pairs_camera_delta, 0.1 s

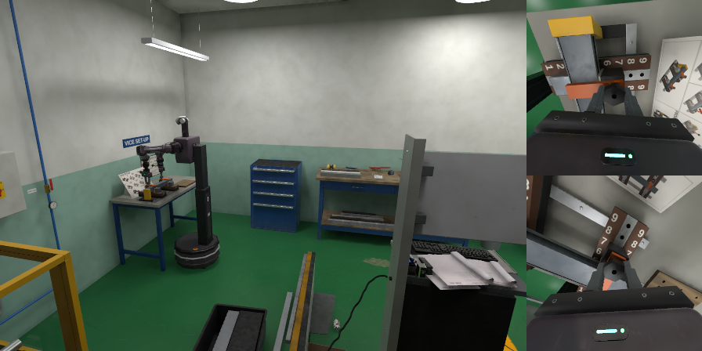R -1205 19 3433, -1 97 25, -32 -24 92, 34. L -1270 83 3188, 0 97 25, -92 -10 39, 34. Base. Camera 1052, 0 -97 -25

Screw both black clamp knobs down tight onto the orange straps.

R: position x=+1 y=+1 z=+0 rotation rx=-0.5 ry=+25.8 rz=+6.1 grip=-10 | L: position x=+0 y=+0 z=+0 rotation rx=+0.0 ry=+26.0 rz=+7.2 grip=-10 | base forward=+0 left=+0 turn_left=+0.0
